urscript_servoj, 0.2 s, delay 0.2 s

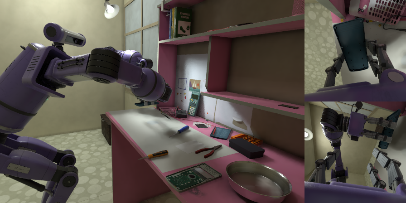R joints 102 99 -81 103 16 64 -25, 570 -157 187, 0 100 0, 0 0 -100, 96. L joints 142 47 -98 85 -72 78 74, 655 -27 67, 0 0 -100, 17 -99 0, 73. Torso joints 224. Camera 148 -1121 328, 44 87 -21, 89 -45 2
servoj([1.7796, 1.7292, -1.4171, 1.7936, 0.2851, 1.1136, -0.4289]) # right
rq_move(63) # right
servoj([2.4741, 0.8210, -1.7115, 1.4837, -1.2505, 1.3627, 1.2937]) # left
rq_move(111) # left
set_torso([0.224])

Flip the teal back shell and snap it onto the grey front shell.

servoj([1.7802, 1.7299, -1.4167, 1.7949, 0.2846, 1.1124, -0.4283]) # right
servoj([2.4488, 0.9425, -1.6563, 1.5927, -1.2344, 1.2682, 1.2722]) # left
rq_move(126) # left
